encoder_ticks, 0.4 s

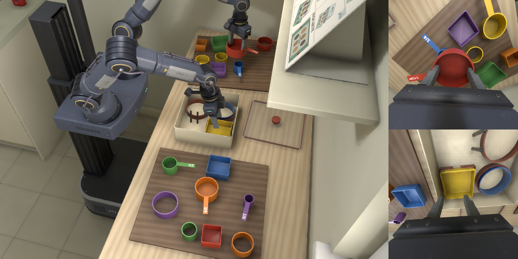R joints -6 38 11 92 -39 48 36, 549 -123 118, 23 1 -97, -3 100 1, 50. L joints -1 36 -18 74 -10 66 45, 545 344 143, 0 0 -100, -82 57 0, 69. Torso joints 533. Base. Camera 688 -1044 1143, -16 63 -76, 97 25 0
1976,2478,2169,3095,1604,2598,2456,50,2039,2458,1840,2891,1938,2802,2564,69,533,0,0,2048

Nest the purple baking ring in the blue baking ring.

2101,2397,2177,3139,1653,2618,2301,50,1961,2416,1895,3017,1881,2758,2526,72,533,0,0,2048
